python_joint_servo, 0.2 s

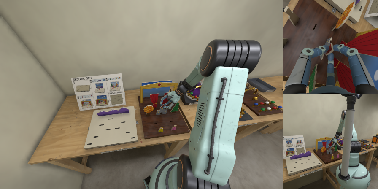R joints 39 31 110 40 58 -53, 407 -165 115, 16 52 -84, 96 -26 2, 14, tips 0 -15 147, 13 7 147, -14 8 147. Torso joints 319. Base. Camera 44 178 700, 65 -28 -70, -39 -92 0
arm.servo_j([0.674, 0.539, 1.912, 0.706, 1.005, -0.921])
arm.gripper.move(0.014)
arm.move_thumb(0.000, -0.015, 0.147)
arm.move_index(0.013, 0.007, 0.147)
arm.move_middle(-0.014, 0.008, 0.147)
torso.move(0.319)
base.move(0.000, 0.000, 0.000)

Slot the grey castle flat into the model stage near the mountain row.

arm.servo_j([0.673, 0.550, 1.915, 0.712, 0.992, -0.930])
arm.gripper.move(0.005)
arm.move_thumb(0.000, -0.010, 0.147)
arm.move_index(0.008, 0.004, 0.147)
arm.move_middle(-0.009, 0.006, 0.147)
